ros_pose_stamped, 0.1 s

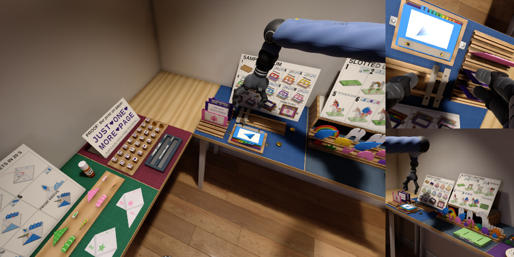R 875 -206 949, -4 14 -99, 7 99 14, 90, tips 0 -62 177, 15 50 178, -15 50 178. Base. Camera 136 1 1588, 65 6 -75, 9 -100 0
pose: {position: {x: 0.8749, y: -0.2062, z: 0.9490}, orientation: {x: -0.034, y: -0.997, z: -0.070, w: 0.025}}
gripper: {position: 0.0897}
thumb: {thumb_x: 0.0000, thumb_y: -0.0621, thumb_z: 0.1769}
index: {index_x: 0.0152, index_y: 0.0501, index_z: 0.1781}
middle: {middle_x: -0.0152, middle_y: 0.0502, middle_z: 0.1781}
base: {forward: 0.0000, left: 0.0000, turn_left: 0.000}

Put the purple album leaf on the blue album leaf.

pose: {position: {x: 0.8885, y: -0.1855, z: 0.9556}, orientation: {x: -0.186, y: -0.980, z: -0.058, w: 0.026}}
gripper: {position: 0.0706}
thumb: {thumb_x: 0.0000, thumb_y: -0.0526, thumb_z: 0.1769}
index: {index_x: 0.0152, index_y: 0.0381, index_z: 0.1781}
middle: {middle_x: -0.0152, middle_y: 0.0382, middle_z: 0.1781}
